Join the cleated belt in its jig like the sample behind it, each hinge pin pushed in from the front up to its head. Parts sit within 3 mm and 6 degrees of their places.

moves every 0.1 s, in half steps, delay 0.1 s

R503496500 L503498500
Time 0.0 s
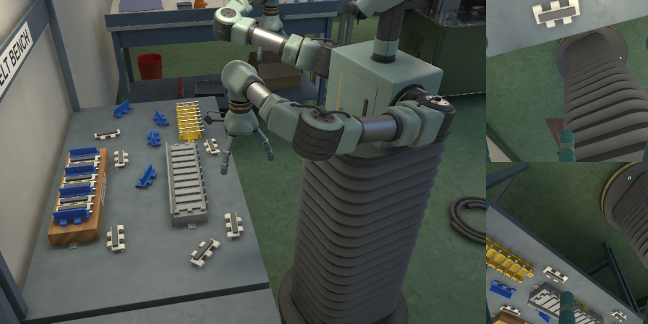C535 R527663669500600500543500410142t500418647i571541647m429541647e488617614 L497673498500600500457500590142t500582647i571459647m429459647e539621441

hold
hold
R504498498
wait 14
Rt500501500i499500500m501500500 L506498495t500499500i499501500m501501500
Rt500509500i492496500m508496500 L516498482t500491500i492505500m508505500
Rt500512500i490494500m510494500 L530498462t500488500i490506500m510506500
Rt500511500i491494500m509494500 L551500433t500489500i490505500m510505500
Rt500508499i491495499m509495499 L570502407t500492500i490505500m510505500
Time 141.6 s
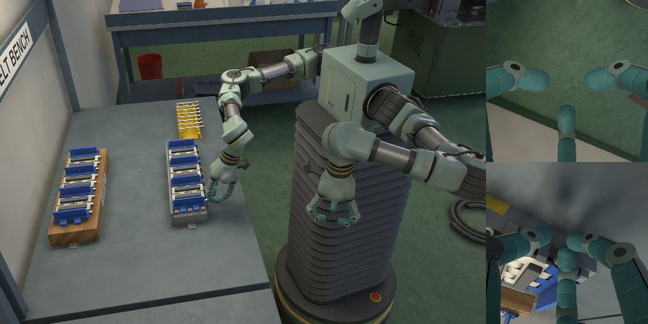C535 R474725514467594494518500402012t500476646i508504647m493505647e493661588 L555690450500600499527500596036t500526632i523487632m478487632e622644435

Rm499499500
Rm497499501
Rm495499501
Rm493499502
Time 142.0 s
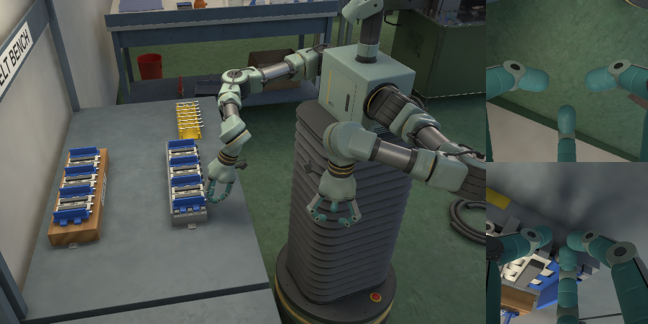C535 R474725514467594494518500402011t500476646i508504647m495504646e493661588 L555690450500600499527501596036t500526632i523487632m478487632e622644435

Rm491499502
Rm489500503
R504496508500500500500m488501504
R519492514501500496500m488501505
R528480526501500488500m489502505
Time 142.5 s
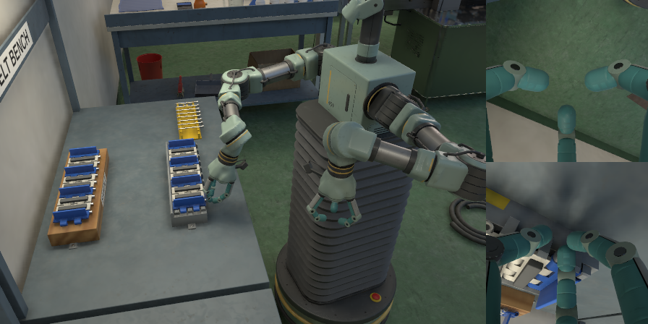C535 R474725514467594494518500402012t500476646i508504647m493503646e493661588 L555690450500600499527501596036t500526632i523487632m478487632e622644435

R531456542503500475500m493502504
R523434556505500469500m503501500
R509420566504500474500m508499497
R496430581503500482500m509498496
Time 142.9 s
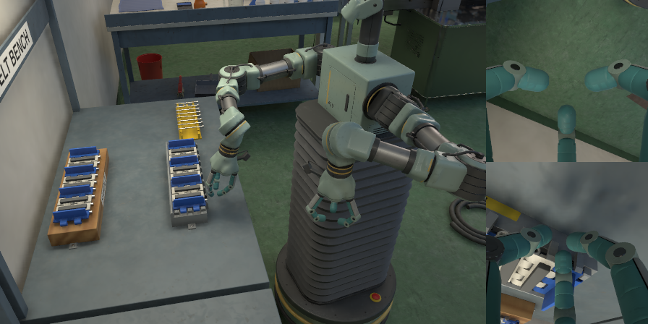C535 R478718521479598496518500402017t500475647i507504647m485506651e490655595 L555690450500600500527500596036t500526632i523487632m478487632e622644435

R484456607503500490500
R474482634501500491500
R469500655503500490500m502500499
R466506663503500490500
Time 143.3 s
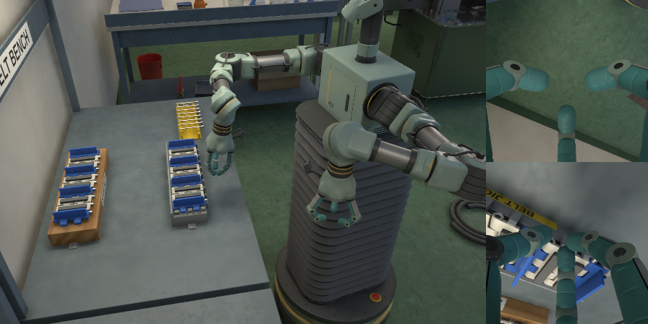C535 R476711535485599497518500402012t500475647i507504647m492504647e486652608 L555690450500600500527500596036t500526632i523487632m478487632e623644435

R466510666503500490500
R467512664503500490500
R467512664503500490500
R467512664501500491500
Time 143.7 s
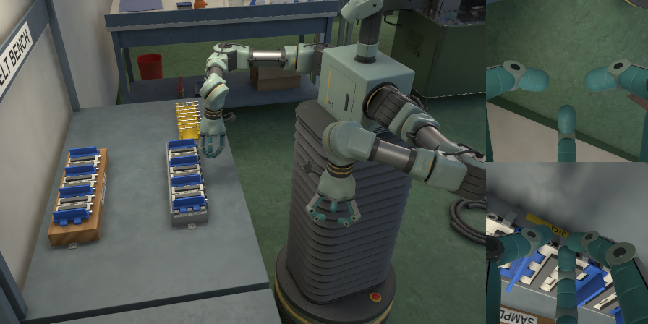C535 R470713562491600498518500402012t500476646i507504647m492504647e484653634 L555690451500600499527501596036t500526632i523487632m478487632e623644435

R466510663501500491500
R463510663501500491500
R460508664501500491500
R452508661502500494500
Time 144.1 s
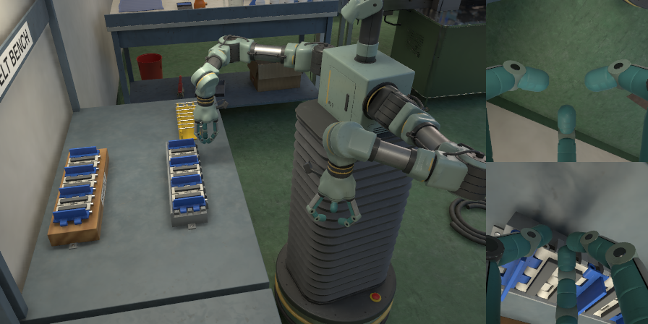C535 R463715593497600499518499402012t500476646i507504647m492504647e491654662 L555690451500600500527501596036t500526632i523487632m478487632e623644435

R445506658
R440506647502502497500
R440510634
R450516607
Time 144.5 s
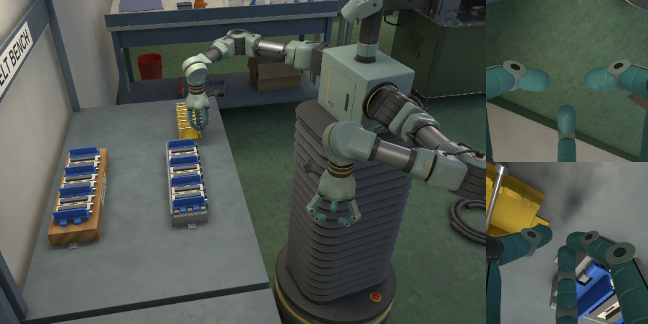C535 R453717619500600499518499402012t500476646i507504647m492504647e498654675 L555690451500600499527501596036t500526632i523487632m478487632e623644435

R464526573
R482526541
R494518518
hold
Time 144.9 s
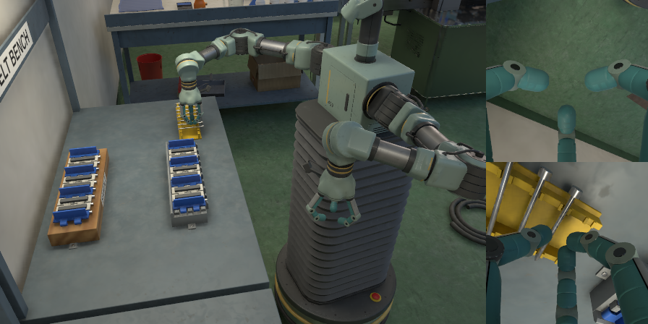C535 R447721631501600500518500402012t500476646i507504647m492504647e500656678 L555690451500600499527501596036t500526632i523487632m478487632e623644435

R502500501
hold
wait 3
R502498497
hold
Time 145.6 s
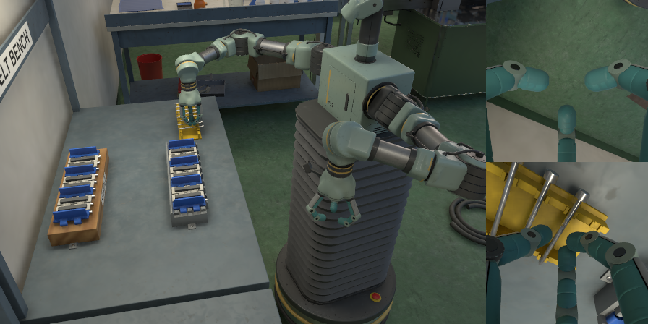C535 R447722631500600500518500402012t500476646i507504647m492504647e499656678 L555690451500600499527501596036t500526632i523487632m478487632e623644435

hold
hold
hold
R506512502499500502500
R508526503
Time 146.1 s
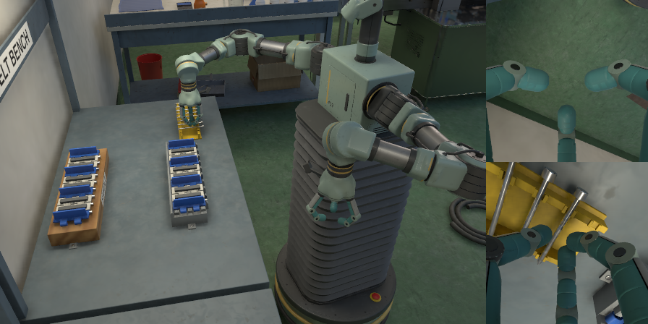C535 R447722630500600500518500402012t500476646i507504647m492504647e499656678 L555690451500600499527501596036t500526632i523487632m478487632e623644435

R508536503
R503534502
R502522501
R502510501
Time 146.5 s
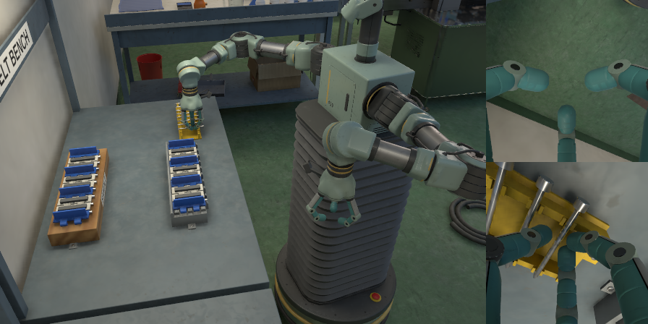C535 R448728631500600500518500402012t500476646i507504647m492504647e500659678 L555690451500600499527501596036t500526632i523487632m478487632e623644435

hold
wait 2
R502498501
Rt500504500i497498500m504498500
Rt500505500
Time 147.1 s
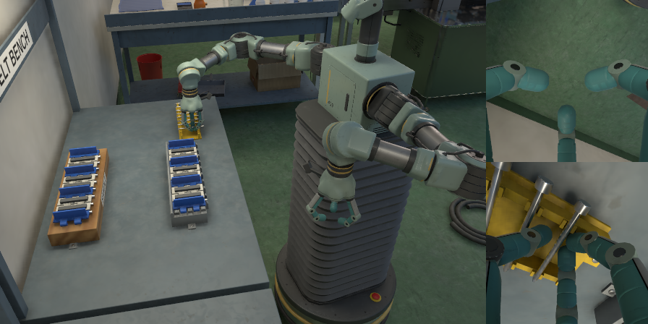C535 R448729631500600500518500402011t500476647i507504647m493504647e500659678 L555690451500600499527501596036t500526632i523487632m478487632e623644435

Rt500505500
Rt500505500
Rt500505500
Rt500503500
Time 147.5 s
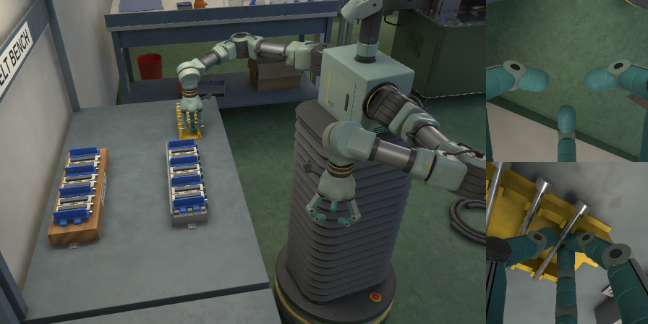C535 R448729631500600500518500402006t500482647i506503648m493503648e500659678 L555690451500600499527501596036t500526632i523487632m478487632e623644435

Rt500503499i494497497m508497496
Rt500503498i492496496m509496495
Rt500504498
R503492500m508497496
R503482500
R508470496
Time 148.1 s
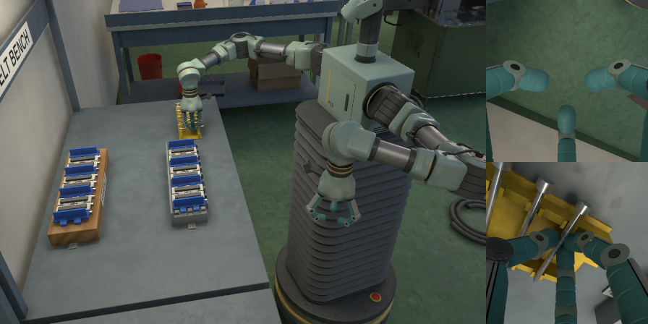C535 R448728631500600500518500402004t500483647i506502647m494502648e500659678 L555690451500600499527501596036t500526632i523487632m478487632e623644435

R519462487
R542458469t500503499
R570456445
R595456421
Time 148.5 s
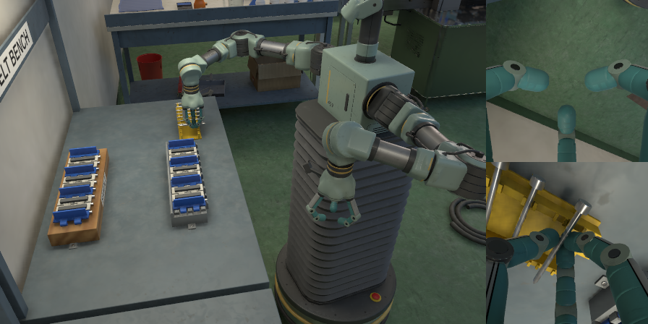C535 R450724629500600500518500402004t500483647i506502647m494502648e500657679 L555690451500600499527501596036t500526632i523487632m478487632e623644435

R607456400
R605460383
R594466368t500504498m509497496e456490428
R576474355i492497496e444492397
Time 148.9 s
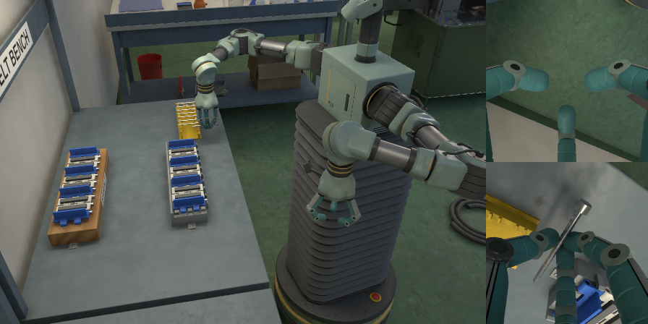C535 R469716611499600500518500402004t500483647i506502647m494502648e497655674 L555690451500600499527501596036t500526632i523487632m478487632e623644435

R554482344e440494375
R539488338t500503499m508497496
R528492335i493497496
R524492334
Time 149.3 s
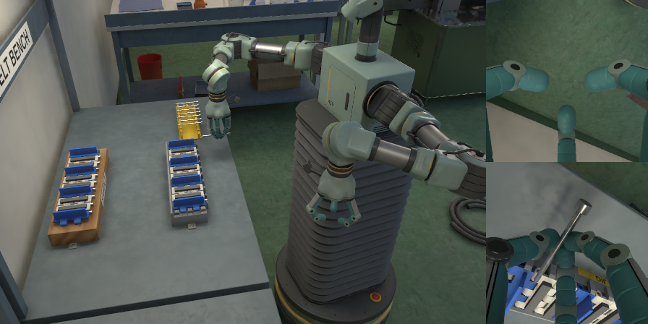C535 R478713585500600500518500402004t500483646i506502648m494502648e487654651 L555690451500600499527501596036t500526632i523487632m478487632e623643435

R521492335
R521492335
R521492335
R521494335
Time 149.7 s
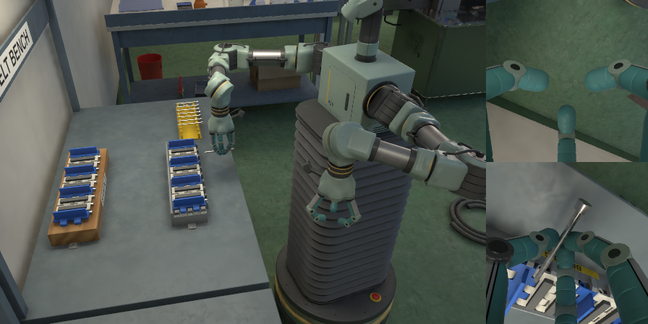C535 R481713560500600500518500402004t500483647i506502647m494502648e484654630 L555690450500600499527501596036t500526632i523487632m478487632e623643435

R522496338t500504498i492497496m509497495
R519514358i491497496m510496495
R514540389
R510560428
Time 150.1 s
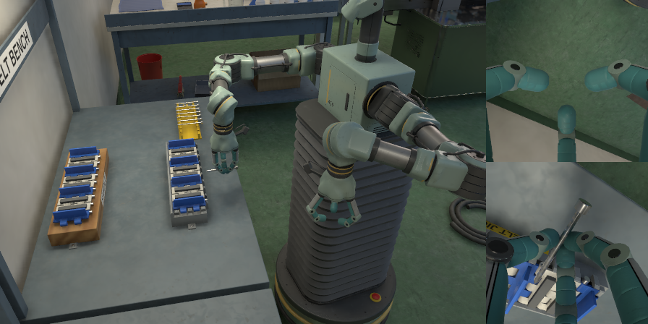C535 R485713530500600500518500402004t500483646i506502648m494502648e489655598 L555690450500600499527501596036t500526632i523487632m478487632e623643435

R506562465
R503548490
Rt500503499i492497496m508497496
hold
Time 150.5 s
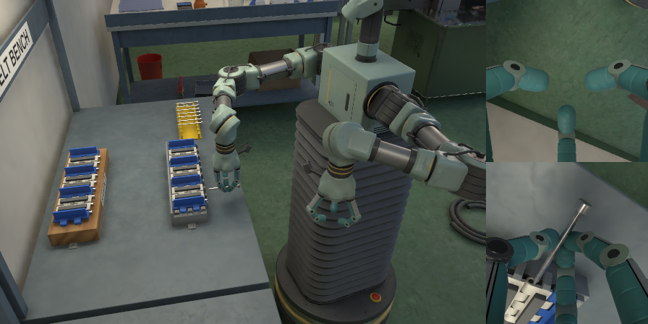C535 R485722523500600500518500402004t500483646i506502648m494502648e491660594 L555690450500600499527501596036t500526632i523487632m478487632e623643435

hold
R502498501
hold
R499498502
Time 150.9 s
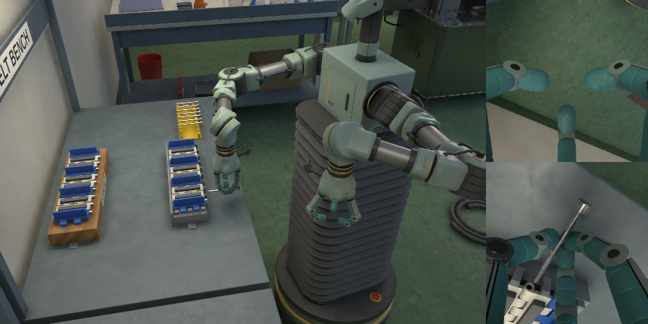C535 R485724523500600500518500402004t500483646i506502648m494502648e491661593 L555690450500600499527501596036t500526632i523487632m478487632e623643435

R489500502
R480502500500502497500
R474502498
R472500497
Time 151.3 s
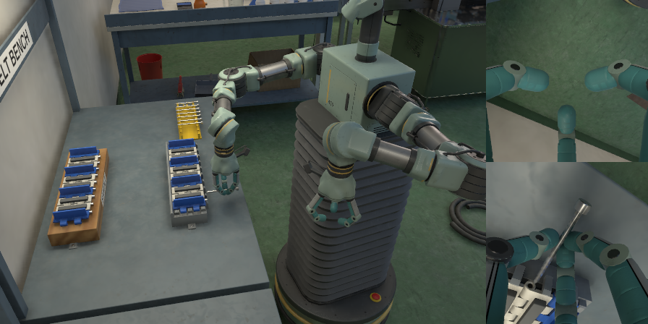C535 R484724522500600500517500402004t500483646i506502648m494502648e491662593 L555690450500600499527501596036t500526632i523487632m478487632e623643435

R468498496
R465496497
R465496497
R470496498
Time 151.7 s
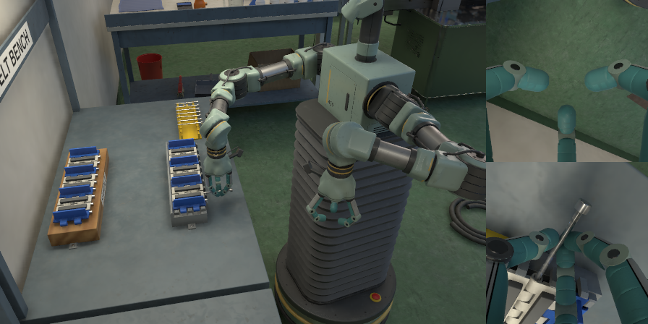C535 R478725521501600500517500401004t500483646i506502648m494502648e492661590 L555690450500600499527501596036t500526632i523487632m478487632e623643435

R478496499
hold
hold
hold
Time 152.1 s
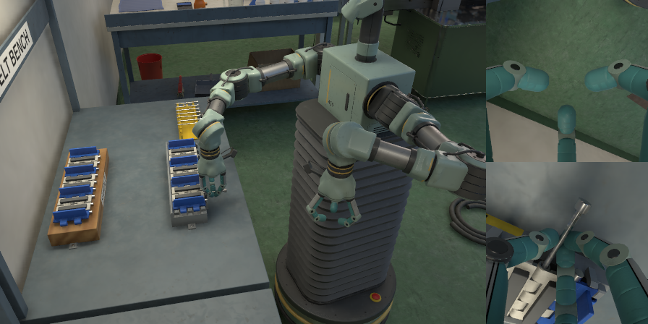C535 R474725521501600500517499401004t500483647i506501648m495501648e493661589 L555690450500600499527501596036t500526632i523487632m478487632e623643435

Rt500504498
Rt500505498i491497495m508496495
Rt500498499i500503500m500503500
hold
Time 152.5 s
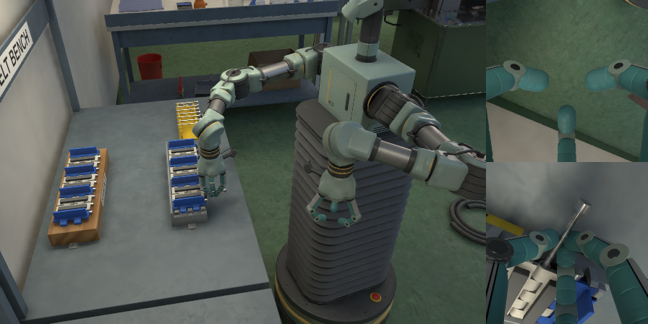C535 R474725521501600500517499401003t500483646i506501648m495501648e493661589 L555690450500600499527501596036t500526632i523487632m478487632e623643435

Ri501503500
Rt500498500i501502500m499503500
Rt500497501m499502500
Rt500496500m498501500
Rt500496501i498500499m498500500
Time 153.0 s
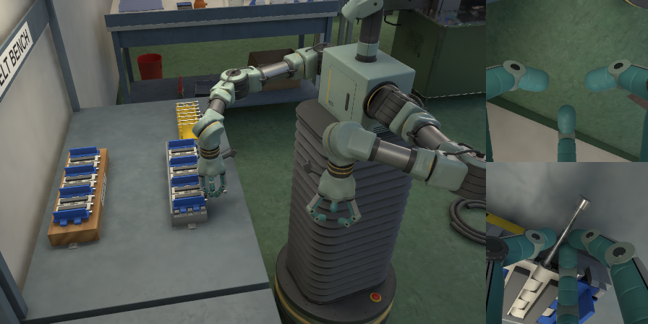C535 R474725521501600500517499401009t500480646i510505649m496504647e493661589 L555690450500600499527501596036t500526632i523487632m478487632e623643435

Ri498500499m497499500
Rm497498500
Rt500499500
Ri498500499m497499500
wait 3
R506486505500500507500i497499498m492503502
R517474507497500515500m489504503
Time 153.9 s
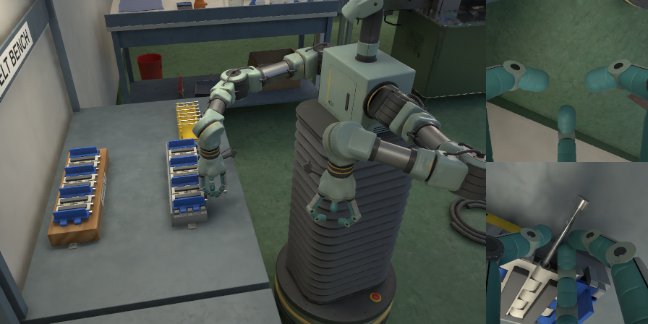C535 R474725520501600500517499401011t500475647i509505648m496502645e493661589 L555690450500600499527501596036t500526632i523487632m478487632e623643435

R540468517495500524500m488506504
R564474527493500530500m498502502
R583482533495498534500m505499499
R586494535494498535500
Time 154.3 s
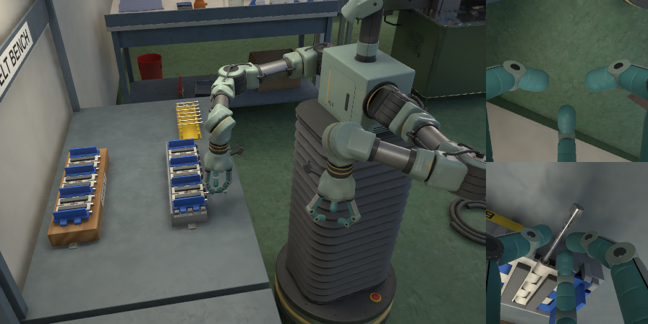C535 R480720523487599497517499401016t500475647i507504646m486507649e490658596 L555690450500600500527500596036t500526632i523487632m478487632e623643435

R572508527494498532500m505498498
R551522518494498528500m503499499
R527532510497500518500
R512534504500500510500
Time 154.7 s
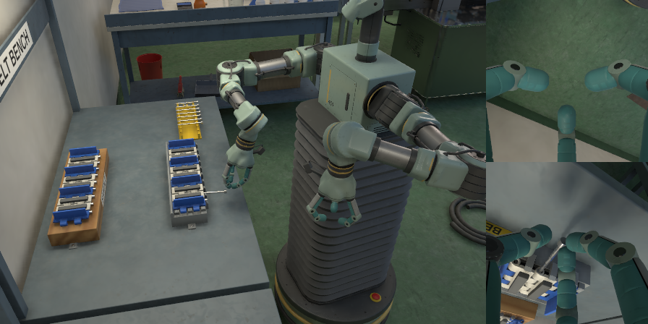C535 R491722527469595493518499402012t500475647i507504646m492505647e489658598 L555690450500600500527501596036t500526632i523487632m478487632e623643435

R499526502
R490512500
R480502498
R472498497
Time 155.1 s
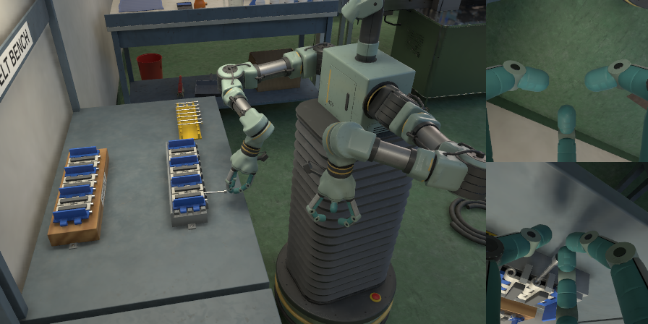C535 R491726527466594494518500402012t500475647i507504646m492505647e490660597 L555690450500600500527500596036t500526632i523487632m478487632e622643435

R468494496
R464492496m500499500
R455492494
R446492493
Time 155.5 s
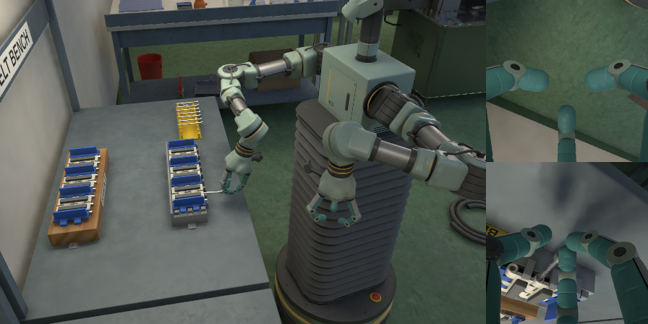C535 R485726525466594494518500402011t500475646i508503647m494504646e489660597 L555690450500600499527501596036t500526632i523487632m478487632e623643435

R437496491m496500501
R440496491m498500501
R449496492m500501500
R462496495m501500500
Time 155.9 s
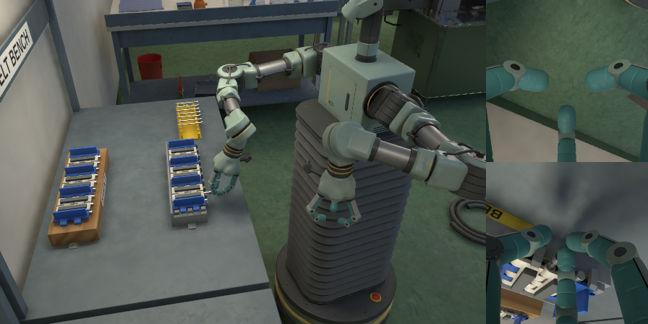C535 R475725524466594494518500402012t500475646i507504647m492504647e490660597 L555690450500600499527501596036t500526632i523487632m478487632e623643435

R480496498
hold
R493498503m495501502
Rm492501503
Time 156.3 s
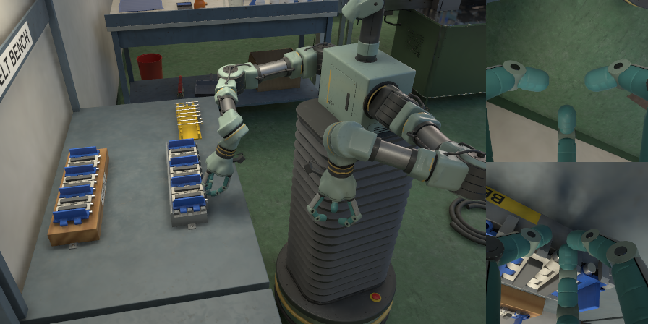C535 R472725523466594494519500402011t500475646i509504647m496504645e490661597 L555690450500600499527501596036t500526632i523487632m478487632e623643435

Rm489501504
Rm486502505
Rm483502505
Rm480503506
R503498507m478503506
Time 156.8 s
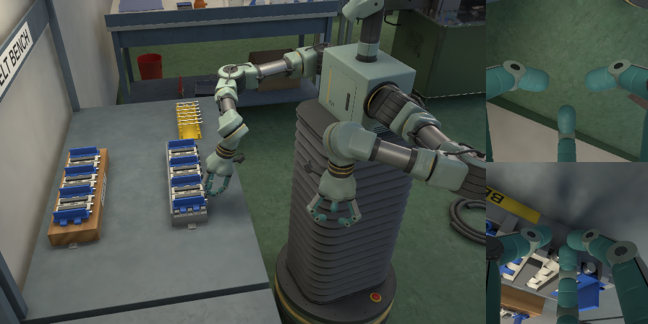C535 R472725523467594493519500402011t500475646i509504647m495504645e490661597 L555690450500600499527501596036t500526632i523487632m478487632e622643435

R518494513500500497500m477503507
R527482527501502488500
R529458546504502474500m484500505
R521436560505502469500m495498501
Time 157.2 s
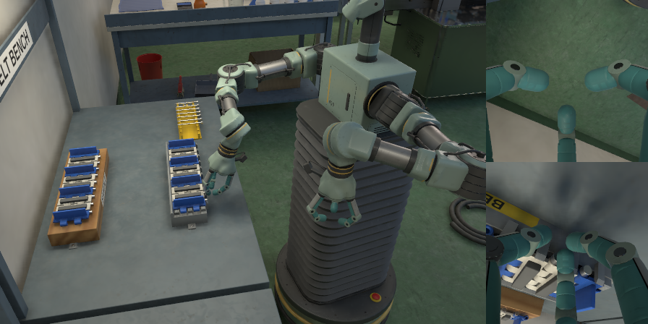C535 R474725524468595494519500402017t500475646i507504646m484506650e489660598 L555690450500600500527500596036t500526632i523487632m478487632e622643435

R511418563503500475500m502497499
R500428579503500482500m505498499
R486452604501500488500
R475482633503500490500
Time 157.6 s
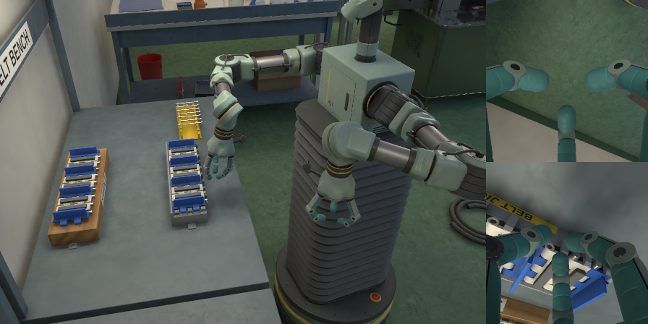C535 R476714534482598496518499402020t500475647i507504646m479504651e486653607 L555690451500600499527501596036t500526632i523487632m478487632e623643435

R467500651503500490500
R465510660503500490500
R466512663503500490500
R468514662503500490500
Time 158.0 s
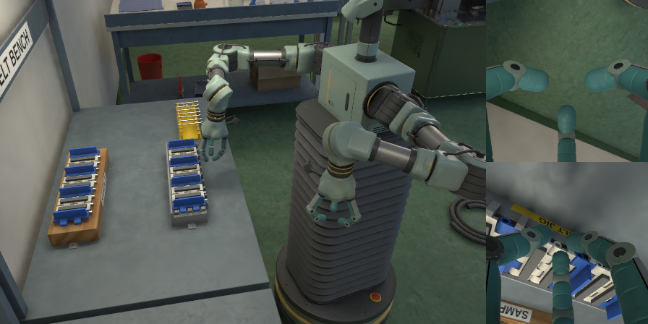C535 R471713560489599497518499402019t500475647i507504646m481503651e485653635 L555690451500600499527501596036t500526632i523487632m478487632e623643435

R467512661503500490500
R464514662503500490500
R461512662503500490500
R458514663501500491500
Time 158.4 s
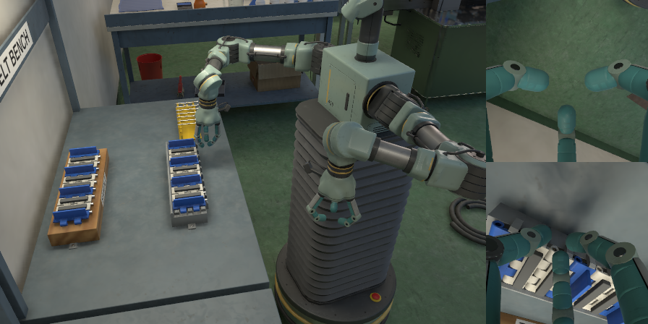C535 R465715584494600498518499402019t500475647i507504646m481503651e488653653 L555690450500600500527500596036t500526632i523487632m478487632e623643435

R455512660502500494500
R450512657501500496500
R446510653
R443512644501500498500
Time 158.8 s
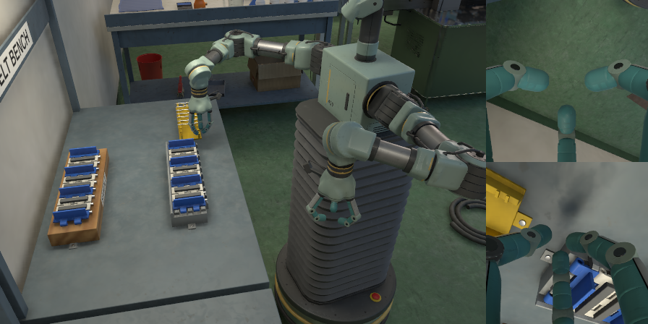C535 R456718614499600499518499402019t500475647i507504646m481503651e497654674 L555690451500600499527501596036t500526632i523487632m478487632e623643435

R446512632
R454516608
R468518578
R481516546
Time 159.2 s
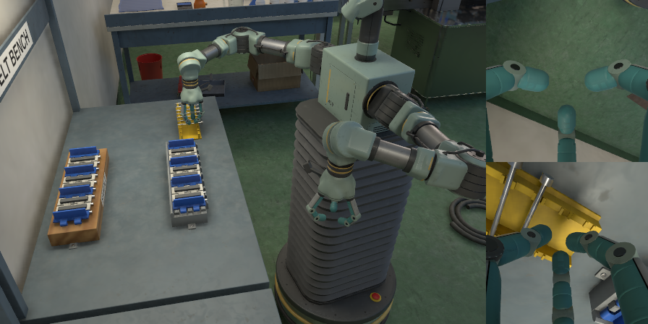C535 R447720635500600499518499402019t500475647i507504646m481503651e502655681 L555690451500600499527501596036t500526632i523487632m478487632e623643435

R494510522
hold
hold
hold
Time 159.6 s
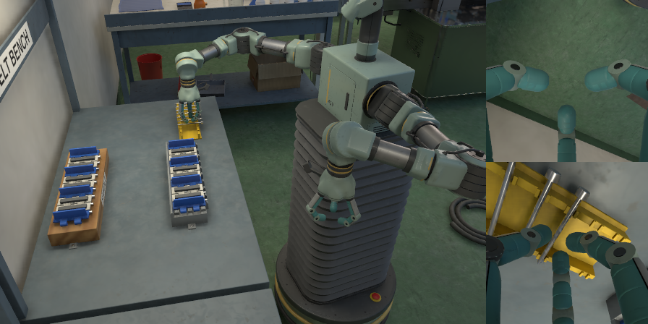C535 R445722639500600499518499402019t500475647i507504646m481503651e502655681 L555690451500600499527501596036t500526632i523487632m478487632e623643435

hold
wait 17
R504510501500502500500
R506522502
R508532503
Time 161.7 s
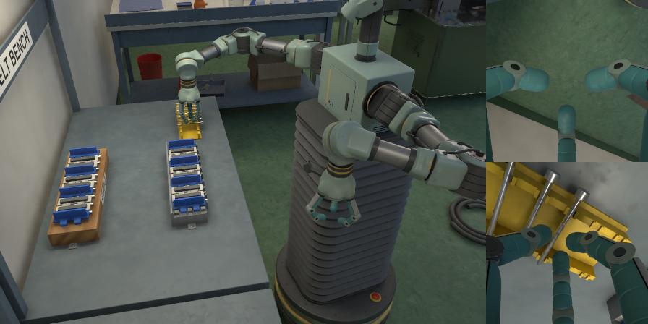C535 R446724639500600500518500402019t500475647i507504646m481503651e502656681 L555690451500600499527501596036t500526632i523487632m478487632e623643435

R506532502
R504524501
R503510500500500500500
hold
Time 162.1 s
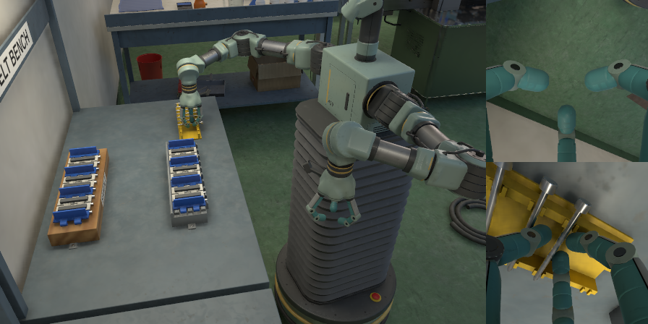C535 R446729639500600500517500402019t500475647i507504646m481503651e502658681 L555690451500600499527501596036t500526632i523487632m478487632e623643435

hold
Rt500504500i497498500m516499496
R502498501t500505500
Rt500505500
Rt500505500
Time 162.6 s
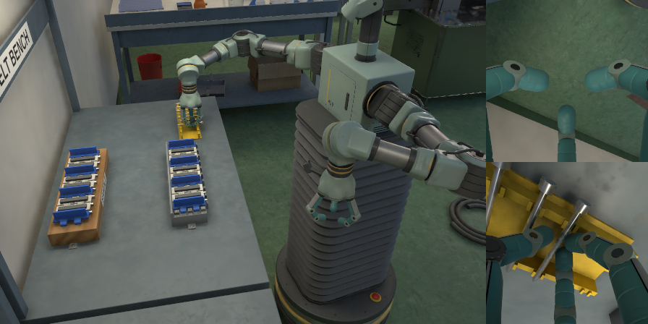C535 R446729639500600500517500402009t500478647i505503647m491503649e502658681 L555690451500600499527501596036t500526632i523487632m478487632e623643435

Rt500505500m504499498
Rt500505500
Rt500501499i496499498m506498497
Rt500504498i492497496m510495495
